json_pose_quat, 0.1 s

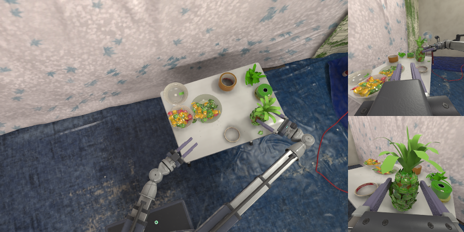R 524 -754 98, 85 51 -17, 51 -86 -1, 80. L 495 -349 139, 40 -92 0, -92 -40 0, 25. Camera 209 -150 1457, 32 -11 -94, -32 -95 0
{"right": {"position": [0.524, -0.754, 0.098], "rotation": [0.175, -0.737, -0.200, -0.621], "gripper": 0.080}, "left": {"position": [0.495, -0.349, 0.139], "rotation": [0.387, 0.593, -0.386, 0.591], "gripper": 0.025}}

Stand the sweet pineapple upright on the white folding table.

{"right": {"position": [0.489, -0.774, 0.098], "rotation": [0.176, -0.738, -0.200, -0.620]}, "left": {"rotation": [0.387, 0.593, -0.385, 0.592]}}
